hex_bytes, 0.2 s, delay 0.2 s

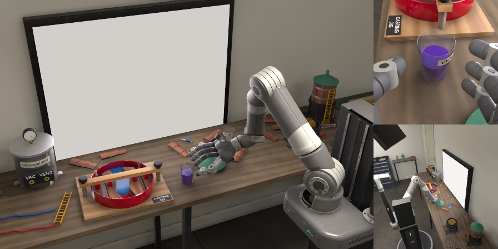R 55 1136 1561, -88 45 -17, -19 0 98, 81, tips 0 -53 176, 30 51 178, 0 51 178, -30 51 178. Base. Camera 1226, 0 51 86, 100 -1 0

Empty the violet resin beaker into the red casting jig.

7C38018C28028337F48038007EA8008008008008007F2802800800800800800800
